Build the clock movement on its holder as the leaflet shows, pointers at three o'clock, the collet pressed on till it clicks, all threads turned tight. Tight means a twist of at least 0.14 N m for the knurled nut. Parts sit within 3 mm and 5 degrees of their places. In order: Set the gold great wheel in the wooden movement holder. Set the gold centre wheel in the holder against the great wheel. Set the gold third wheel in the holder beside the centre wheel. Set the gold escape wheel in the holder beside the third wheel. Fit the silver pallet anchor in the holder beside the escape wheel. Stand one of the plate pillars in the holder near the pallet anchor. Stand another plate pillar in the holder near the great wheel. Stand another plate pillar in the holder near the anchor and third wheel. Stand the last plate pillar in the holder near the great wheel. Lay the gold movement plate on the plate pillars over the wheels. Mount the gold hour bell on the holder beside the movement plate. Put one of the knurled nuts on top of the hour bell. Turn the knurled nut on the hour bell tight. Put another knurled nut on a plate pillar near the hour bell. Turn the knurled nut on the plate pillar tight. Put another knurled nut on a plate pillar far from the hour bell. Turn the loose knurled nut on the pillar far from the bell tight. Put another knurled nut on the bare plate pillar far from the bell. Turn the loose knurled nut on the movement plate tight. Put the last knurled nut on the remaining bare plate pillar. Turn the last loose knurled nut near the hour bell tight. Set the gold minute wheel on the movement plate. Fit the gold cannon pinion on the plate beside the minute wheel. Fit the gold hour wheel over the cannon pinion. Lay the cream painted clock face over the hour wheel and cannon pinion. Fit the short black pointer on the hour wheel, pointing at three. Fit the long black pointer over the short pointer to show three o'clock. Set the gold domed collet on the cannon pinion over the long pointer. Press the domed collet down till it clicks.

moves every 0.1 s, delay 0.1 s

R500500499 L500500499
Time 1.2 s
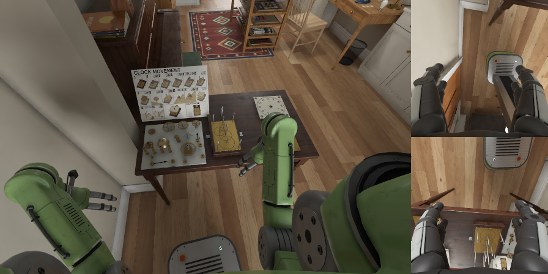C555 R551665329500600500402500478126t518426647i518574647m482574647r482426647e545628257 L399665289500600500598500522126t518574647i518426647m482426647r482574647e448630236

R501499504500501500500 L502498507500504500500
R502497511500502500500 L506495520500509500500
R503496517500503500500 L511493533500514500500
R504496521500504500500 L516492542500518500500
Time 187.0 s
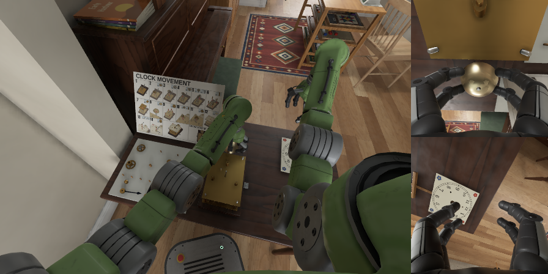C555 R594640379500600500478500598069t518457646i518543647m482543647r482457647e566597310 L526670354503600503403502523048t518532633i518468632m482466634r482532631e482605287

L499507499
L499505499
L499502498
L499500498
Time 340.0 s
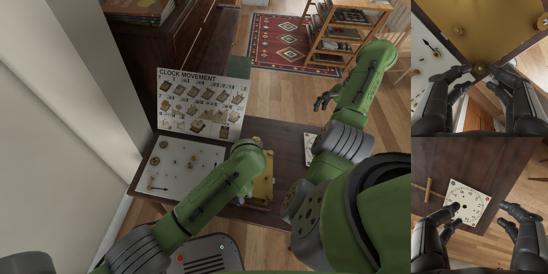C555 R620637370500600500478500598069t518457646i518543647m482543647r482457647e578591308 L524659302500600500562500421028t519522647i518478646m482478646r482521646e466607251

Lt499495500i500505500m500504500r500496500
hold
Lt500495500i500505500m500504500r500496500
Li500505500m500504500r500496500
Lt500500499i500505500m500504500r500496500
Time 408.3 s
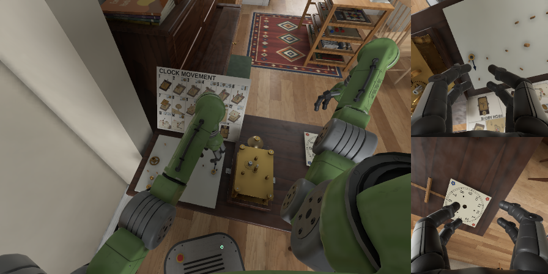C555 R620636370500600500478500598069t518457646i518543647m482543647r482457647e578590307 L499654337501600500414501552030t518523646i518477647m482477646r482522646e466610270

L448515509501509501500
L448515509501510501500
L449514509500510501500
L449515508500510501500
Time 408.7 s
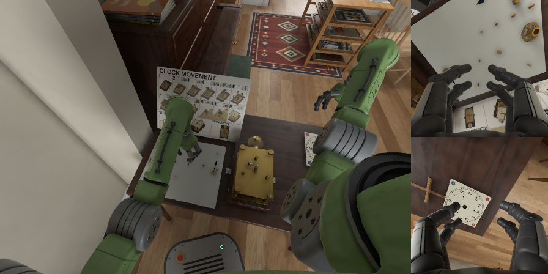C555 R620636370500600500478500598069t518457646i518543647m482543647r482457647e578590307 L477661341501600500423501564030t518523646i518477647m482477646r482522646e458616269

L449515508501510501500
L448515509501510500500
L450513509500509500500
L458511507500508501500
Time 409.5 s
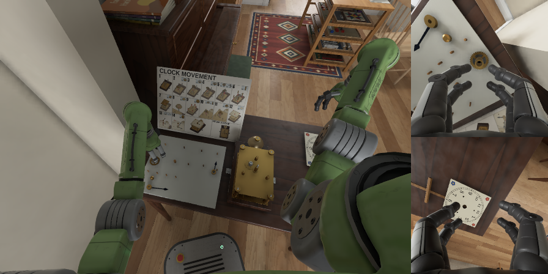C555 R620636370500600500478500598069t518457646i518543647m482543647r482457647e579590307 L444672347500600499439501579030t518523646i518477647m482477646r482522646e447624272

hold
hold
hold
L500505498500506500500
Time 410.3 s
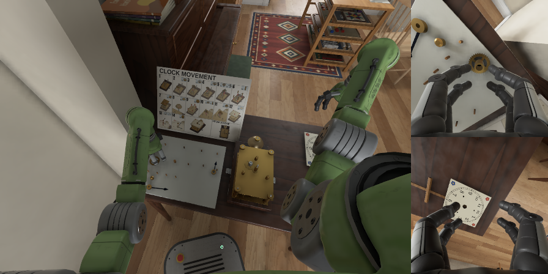C555 R620636370500600500478500598069t518457646i518543647m482543647r482457647e579590307 L444678347500600500447500585030t518523646i518477647m482477646r482522646e447627271

L500501499500500500500
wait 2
Lt500498500i500503500m500502500r500498500
Lt500496500i500505500m500505500r500496500
L499500499t500496500i500505500r500496500
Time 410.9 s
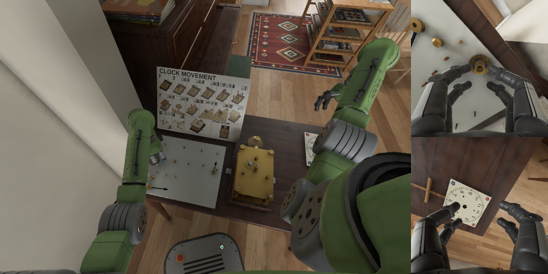C555 R620636370500600500478500598069t518457646i518543647m482543647r482457647e579590307 L444679347500600500447500585029t518522646i518478647m482478646r482522646e447627270

Lt500496500i500506500m500505500r500496500
Lt500496500i500505500m500505500r500496500
Lt500496500i500506500m500505500r500496500
Lt500498500i500500499m500505500r500496500
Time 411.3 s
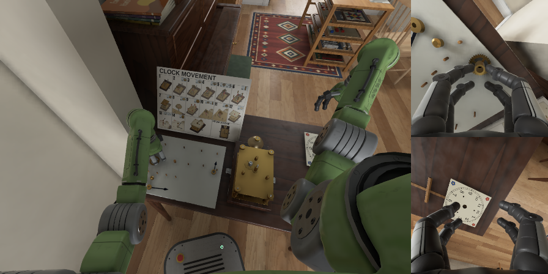C555 R620636370500600500478500598069t518457646i518543647m482543647r482457647e579590307 L444679347500600500447500585017t518517646i518484647m482484646r482517646e447627270

Lt500501500i500500499m500505500r500496500
Lm500505500r500496500
Lm500505500r500496500
Lm500505500r500496500
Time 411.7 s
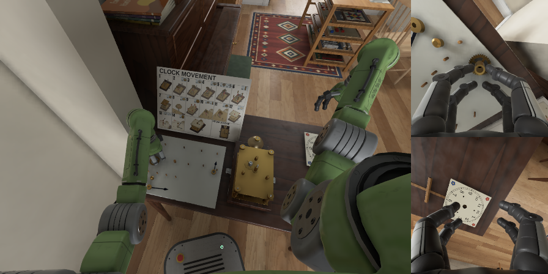C555 R620636370500600500478500598069t518457646i518543647m482543647r482457647e579590307 L444679347500600500447500585018t518517647i518483647m482490647r482513646e447627270

Lm500505500r500495500
Lr500495500
Lr500495500
Lt500496499i500505499m500505498r500495498
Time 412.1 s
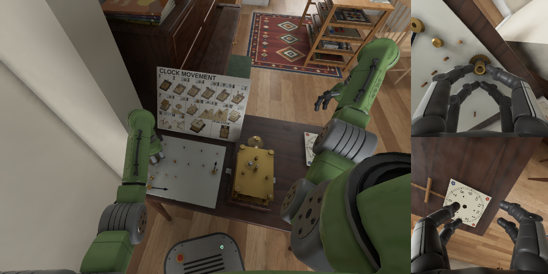C555 R620636370500600500478500598069t518457646i518543647m482543647r482457647e579590307 L444679347500600500447500585018t518518647i518483647m482494647r482508647e447627270

Lt500491497i500513495m500513493r500489494
Lt500486495i500520492m500520489r500482490
Lt500487494i500519491m500520489r500482490
L499498499t500486494i500519491m500520489r500482490
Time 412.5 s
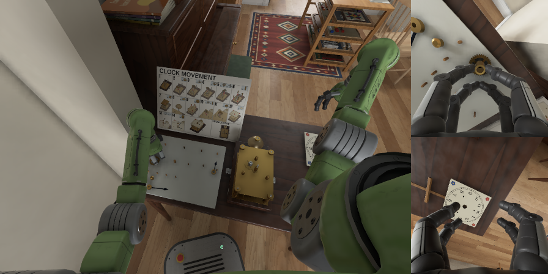C555 R620636370500600500478500598069t518457646i518543647m482543647r482457647e579590307 L444679347500600500447500585014t518515646i518486646m482496646r482506646e447627270

L499491499i500519492
L500483499
L500478499
L502477498500501500500
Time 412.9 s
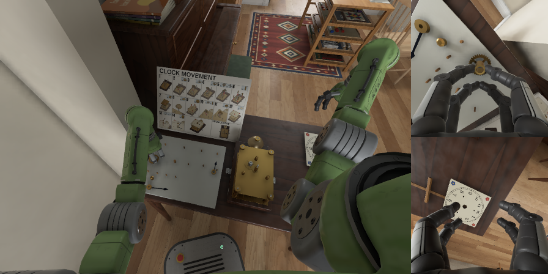C555 R620636370500600500478500598069t518457646i518543647m482543647r482457647e579590307 L445674347500600500447500585013t518515646i518486646m482496646r482506646e447626271

L515481495500505500500
L530485491500510500500
L541486487499514500500
L547485485499516499500
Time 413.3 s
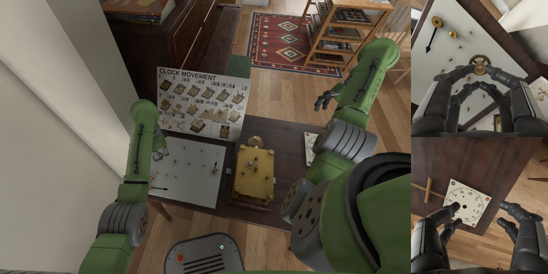C555 R620636370500600500478500598069t518457646i518543647m482543647r482457647e579590307 L454667345500600501456499590013t518515646i518486646m482496646r482506646e449623270

L550485484500516499500
L550485484500517500500
L550484485499517500500
L549484485499517499500e516483499
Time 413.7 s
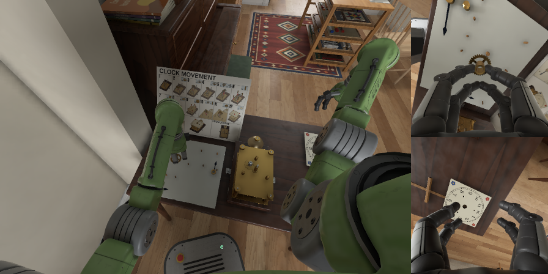C555 R620636370500600500478500598069t518457646i518543647m482543647r482457647e578590307 L475660338499600501480499598013t518515646i518486646m482496646r482506646e455620267

L549484485499517499500
L549484484500516499500
L549485484500516499500
L548484485500517499500
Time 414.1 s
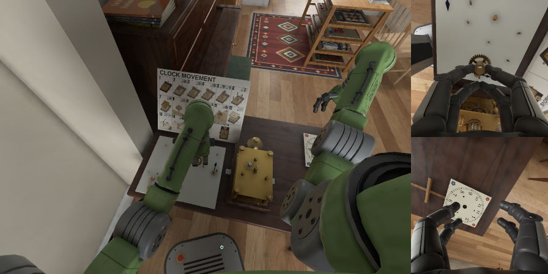C555 R620638370500600500478500598069t518457646i518543647m482543647r482457647e578591307 L497656332500600500504500600013t518515646i518486646m482496646r482506646e462616266

L548484485500517499500
L548483484500517500500
L548483484500516500500
L547484485500516499500
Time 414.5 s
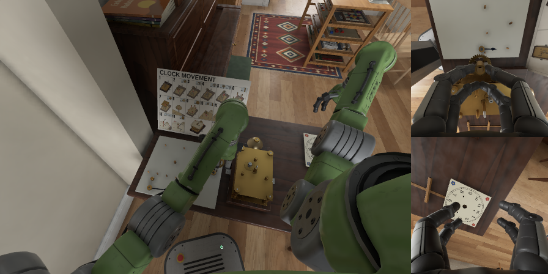C555 R620638370500600500478500598069t518457646i518543647m482543647r482457647e578591307 L518649326499600500530500595013t518515646i518486646m482496646r482506646e472611267

L546484485500517499500
L546485485500518499500
L547488484500517499500
L546492485500515499500
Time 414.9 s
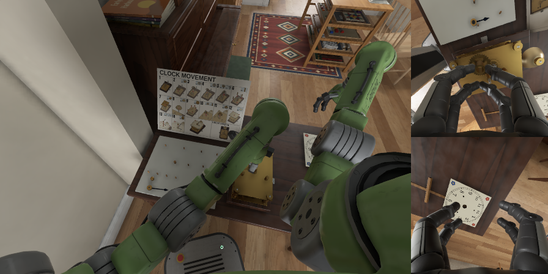C555 R620638370500600500478500598069t518457646i518543647m482543647r482457647e578591307 L538643320499600500553500585013t518515646i518486646m482496646r482506646e483604269

L539494487500513499500
L529497490500510499500
L514504494
L503510498
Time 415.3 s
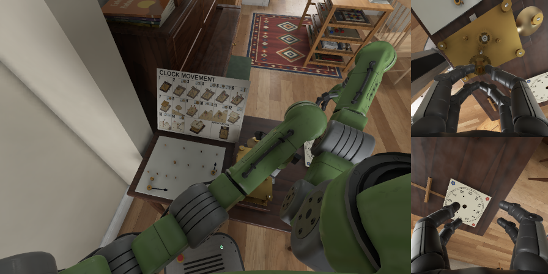C555 R620638370500600500478500598069t518457646i518543647m482543647r482457647e577591307 L554641315499600499567501574013t518515646i518486646m482496646r482506646e494600271

L498508499501500499500
L498503499
hold
hold
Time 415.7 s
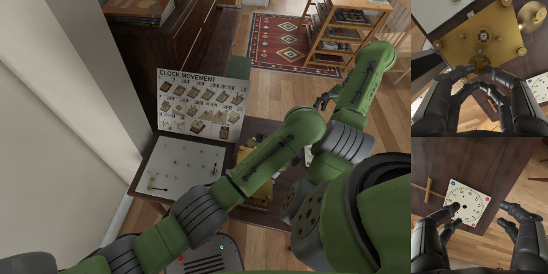C555 R620638370500600500478500598069t518457646i518543647m482543647r482457647e578591307 L554644315500600500567500574013t518515646i518486646m482496646r482506646e495603270

L494499503
L489499508
L487499509
L489499507
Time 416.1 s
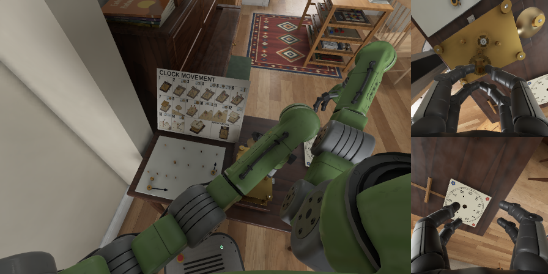C555 R620638370500600500478500598069t518457646i518543647m482543647r482457647e578591307 L551645318500600500567500574013t518515646i518486646m482496646r482506646e493603271

L493503504
L497507501
L499509499
L499509498
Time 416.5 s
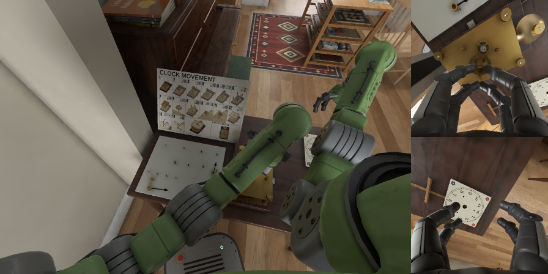C555 R620638370500600500478500598069t518457646i518543647m482543647r482457647e578591307 L549647320500600500567500574013t518515646i518486646m482496646r482506646e492604272

L499506498
L499503498
hold
L499501499
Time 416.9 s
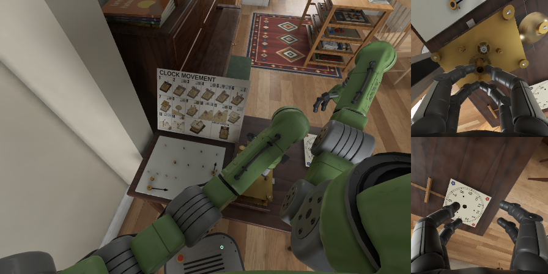C555 R620638370500600500478500598069t518457646i518543647m482543647r482457647e578591307 L549649320500600500567500574013t518515646i518486646m482496646r482506646e492606271

hold
L500500499
hold
L499500499
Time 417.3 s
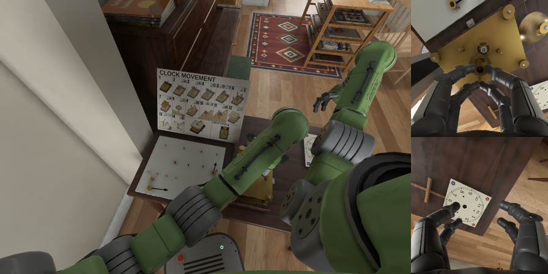C555 R620638370500600500478500598069t518457646i518543647m482543647r482457647e578591307 L549650320500600500567500574013t518515646i518486646m482496646r482506646e492607272

hold
L498499498
hold
L499499498
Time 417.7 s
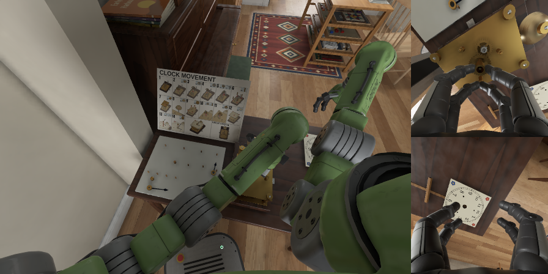C555 R620638370500600500478500598069t518457646i518543647m482543647r482457647e578591307 L549650320500600500567500574013t518515646i518486646m482496646r482506646e492607271

L500499498
hold
L500499499
hold
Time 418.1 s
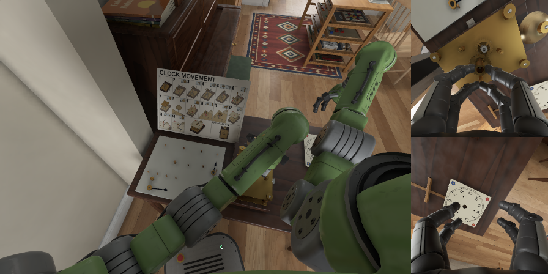C555 R620638370500600500478500598069t518457646i518543647m482543647r482457647e578591307 L549650320500600500567500574013t518515646i518486646m482496646r482506646e492607271

L499499500
hold
L498500499
L499500498
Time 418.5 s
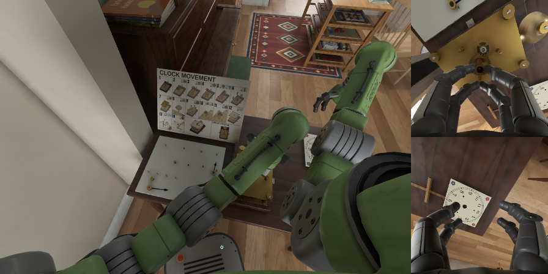C555 R620638370500600500478500598069t518457646i518543647m482543647r482457647e578591307 L549650320500600500567500574013t518515646i518486646m482496646r482506646e492607272

hold
L499499498
hold
hold
hold
